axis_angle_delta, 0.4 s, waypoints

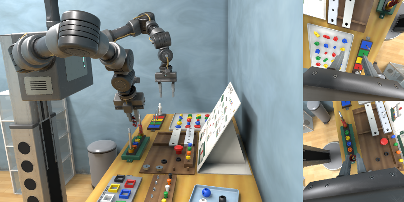R 408 -122 175, 0 50 -86, 100 0 0, 17. L 493 278 182, 0 0 -100, -100 0 0, 54. Base. Camera 687 -1191 502, -18 96 -23, 98 17 -6

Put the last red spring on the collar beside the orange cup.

right position: -2.5 1.2 -0.1; rotation: 0.25 0.80 0.55 0.3; gripper: 0.0
left position: 0.0 0.0 0.0
base: 0.0 0.0 0.0
